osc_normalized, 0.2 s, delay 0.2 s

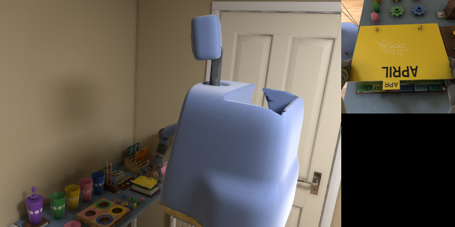R 680 -545 50, -3 67 -74, 100 -5 -8, 145, tips 0 -79 176, 15 82 176, -15 94 177. Base. Camera -346 992 1034, 48 -84 -26, -86 -51 6

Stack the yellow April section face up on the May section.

[0.000, 0.000, 0.000, 0.000, 0.000, 0.000, -0.90, 0.000, -0.056, -0.010, 0.000, 0.062, -0.014, 0.000, 0.000, 0.000, 0.000, 0.000, 0.000]
